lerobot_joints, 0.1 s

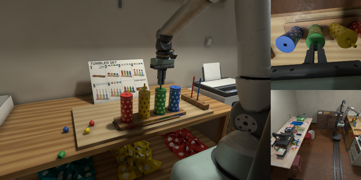R joints -7 8 -5 113 1 58 2, 458 20 211, 1 0 -100, 0 100 0, 7. Torso joints 468. Base. Camera -148 447 419, 86 -40 -33, -42 -91 1
{"j1.pos": -7.0, "j2.pos": 7.9, "j3.pos": -4.6, "j4.pos": 113.4, "j5.pos": 0.7, "j6.pos": 58.2, "j7.pos": 2.0, "grip.pos": 7, "t1.pos": 467.7, "forward.pos": 0.0, "left.pos": 0.0, "turn_left.pos": 0.0}

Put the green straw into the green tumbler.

{"j1.pos": -7.0, "j2.pos": 8.0, "j3.pos": -4.6, "j4.pos": 113.5, "j5.pos": 0.7, "j6.pos": 58.1, "j7.pos": 2.0, "grip.pos": 7, "t1.pos": 467.5, "forward.pos": 0.0, "left.pos": 0.1, "turn_left.pos": 0.0}
